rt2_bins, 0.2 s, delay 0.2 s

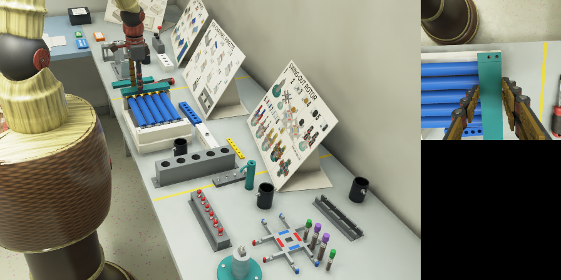R 383 384 136, -1 -1 -100, -1 100 -1, 40. Base. Camera 121 -1006 886, 31 75 -59, 93 -36 3

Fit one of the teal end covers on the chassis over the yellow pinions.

0 128 128 124 128 128 128 193 128 128 128
